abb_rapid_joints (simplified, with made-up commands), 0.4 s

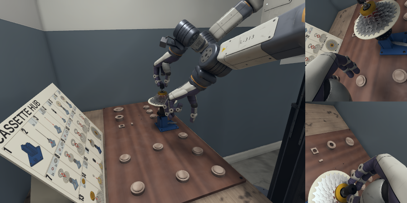R joints 48 4 -70 86 9 -109 99, 538 15 1046, 1 -1 -100, 79 -61 1, 13, tips 13 30 125, 24 60 126, 6 57 125, -10 41 60, -22 40 54. L joints 44 55 -84 112 22 -45 54, 462 177 963, 0 0 -100, -91 42 0, 61, tips 15 -8 124, 24 -85 125, 6 -85 125, -10 -40 66, -21 -39 60. Torso joints 921. Base. Camera 488 693 1210, 13 -93 -34, -99 -13 -5
T_ROB_R: MoveAbsJ [48.3,3.5,-70.4,86.0,8.9,-109.1,99.1], v10, fine, tool0;
T_ROB_R: g_MoveTo 13.4;
T_ROB_R: Set_thumb [13.1,30.4,124.6];
T_ROB_R: Set_index [24.3,60.2,126.3];
T_ROB_R: Set_middle [6.3,57.4,125.0];
T_ROB_R: Set_ring [-10.3,40.7,59.5];
T_ROB_R: Set_little [-21.6,40.1,54.3];
T_ROB_L: MoveAbsJ [44.2,54.9,-83.8,112.1,22.1,-45.1,53.9], v10, fine, tool0;
T_ROB_L: g_MoveTo 61.3;
T_ROB_L: Set_thumb [15.1,-8.5,124.4];
T_ROB_L: Set_index [23.5,-84.6,125.4];
T_ROB_L: Set_middle [6.1,-85.1,125.3];
T_ROB_L: Set_ring [-9.8,-40.5,65.7];
T_ROB_L: Set_little [-21.1,-39.4,59.8];
Set_torso [921.1];
Set_base [0.0,0.0,0.0];

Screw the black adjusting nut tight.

T_ROB_R: MoveAbsJ [49.7,12.1,-74.0,94.8,13.2,-95.1,83.9], v100, fine, tool0;
T_ROB_R: g_MoveTo 28.1;
T_ROB_R: Set_thumb [14.4,26.5,124.5];
T_ROB_R: Set_index [24.1,68.0,125.2];
T_ROB_R: Set_middle [6.3,69.7,125.0];
T_ROB_R: Set_ring [-10.3,40.7,63.7];
T_ROB_R: Set_little [-21.7,40.2,57.4];
T_ROB_L: MoveAbsJ [44.1,54.7,-83.8,111.9,21.9,-45.1,53.9], v10, fine, tool0;
T_ROB_L: g_MoveTo 61.7;
T_ROB_L: Set_thumb [15.2,-7.9,124.4];
T_ROB_L: Set_index [23.5,-84.8,125.4];
T_ROB_L: Set_middle [6.0,-84.9,125.6];
T_ROB_L: Set_ring [-9.9,-40.5,65.0];
T_ROB_L: Set_little [-20.8,-39.5,60.0];
Set_torso [922.4];
Set_base [0.0,-0.1,0.0];
